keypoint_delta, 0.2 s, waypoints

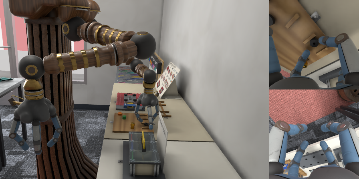R -326 446 728, 0 100 0, 93 0 37, 60, tips 0 -40 179, 40 0 179, 0 40 179, -40 0 179. L 107 591 1310, 0 100 0, 99 0 13, 43, tips 0 31 179, 145 0 159, 0 -31 178, -146 0 158. Base. Camera 644, 2 29 96, 100 -5 0

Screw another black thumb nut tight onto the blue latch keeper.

R500500500496499499505499502t500500500i500500501m500500501r500500501 L501511500503500501494500502t500500500i501500499m500500500r500500500 B500500500
